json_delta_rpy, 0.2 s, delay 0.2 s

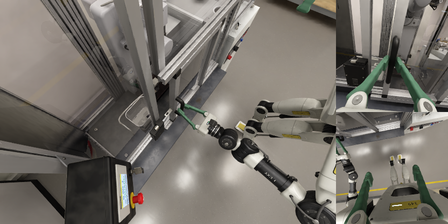R 356 59 1333, -3 0 -100, 0 -100 0, 124. L 531 489 975, 100 0 -3, 0 -100 1, 16. Camera 401 762 1661, 23 -29 -93, -80 -60 -1

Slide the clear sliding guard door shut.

{"left": {"position": {"x": -0.4, "y": 18.9, "z": -0.1}, "rotation": {"roll": -0.1, "pitch": -0.3, "yaw": 0.1}, "grip": 0.08}}
